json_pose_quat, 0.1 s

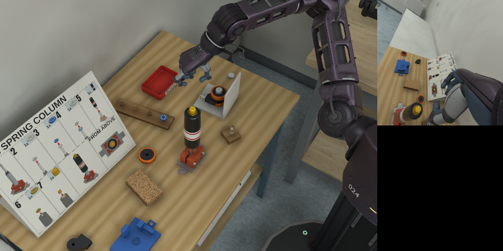R 301 -466 383, 0 0 -100, 96 -28 0, 21, tips 14 16 90, 14 62 92, 5 37 63, -8 34 56, -18 33 50. Base. Camera 752 194 1283, -33 -50 -80, -83 55 0
{"arm": {"position": [0.301, -0.466, 0.383], "rotation": [0.001, -0.800, -0.601, -0.002], "gripper": 0.021, "thumb": [0.014, 0.016, 0.090], "index": [0.014, 0.062, 0.092], "middle": [0.005, 0.037, 0.063], "ring": [-0.008, 0.034, 0.056], "little": [-0.018, 0.033, 0.050]}, "base": [0.000, 0.000, 0.000]}

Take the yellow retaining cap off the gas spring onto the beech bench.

{"arm": {"position": [0.301, -0.466, 0.360], "thumb": [0.013, 0.016, 0.090], "index": [0.014, 0.063, 0.092], "little": [-0.017, 0.032, 0.050]}}
